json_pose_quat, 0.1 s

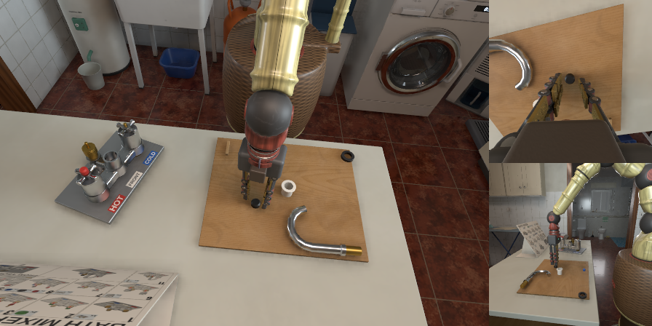R 573 -51 56, -1 1 -100, -19 -98 -1, 35. Camera 952 -96 686, -60 1 -80, -5 100 5
{"arm": {"position": [0.573, -0.051, 0.056], "rotation": [0.003, -0.995, 0.098, 0.004], "gripper": 0.035}}

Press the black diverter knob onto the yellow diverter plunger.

{"arm": {"position": [0.574, -0.051, 0.038], "rotation": [0.003, -0.995, 0.097, 0.004]}}
